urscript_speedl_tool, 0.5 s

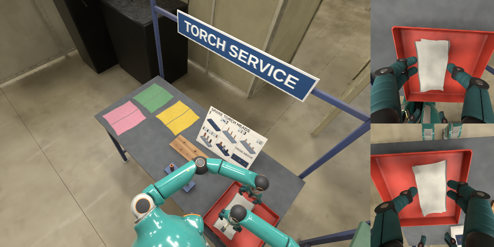R 230 1173 191, 0 100 1, -71 -1 71, 60, tips 0 -39 145, 12 38 147, -12 38 147. L 358 1172 320, 0 100 0, 71 0 -70, 59, tips 0 39 146, 12 -38 147, -12 -38 147. Base. Camera 2166, 0 82 58, 100 0 0

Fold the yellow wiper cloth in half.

speedl(in_tool([0.000, 0.000, 0.000, 0.00, 0.00, 0.00]), a=5) # right
rq_move(133) # right
set_thumb([0.000, 0.000, 0.000]) # right
set_index([0.000, 0.000, 0.000]) # right
set_middle([0.000, 0.000, 0.000]) # right
speedl(in_tool([0.000, 0.000, 0.000, 0.00, 0.00, 0.00]), a=5) # left
rq_move(133) # left
set_thumb([0.000, 0.000, 0.000]) # left
set_index([0.000, 0.000, 0.000]) # left
set_middle([0.000, 0.000, 0.000]) # left
set_base([0.000, 0.095, 0.000])
